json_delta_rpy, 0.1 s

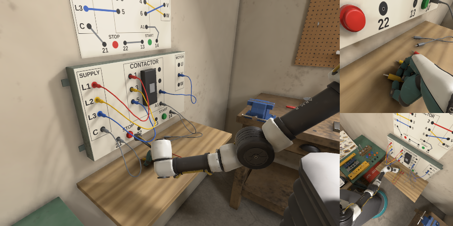R 632 -334 -4, 50 -1 -86, -2 -100 0, 3, tips 18 35 106, 18 64 107, 6 43 74, -10 40 66, -22 39 59. Base. Camera 353 302 549, 23 -88 -41, -97 -24 -2

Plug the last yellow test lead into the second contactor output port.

{"arm": {"grip": 0.02}}
